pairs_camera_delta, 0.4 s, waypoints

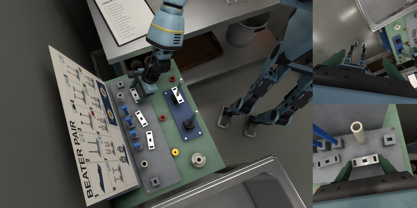R -91 -45 894, -48 50 72, -43 -85 31, 76. L 488 27 380, 2 34 94, -94 -32 13, 110. Base. Camera 1629, -1 -34 -94

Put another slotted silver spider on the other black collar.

R: position x=+0 y=-4 z=-11 grip=-10 | L: position x=+0 y=+0 z=+0 | base forward=+0 left=+0 turn_left=+0.0
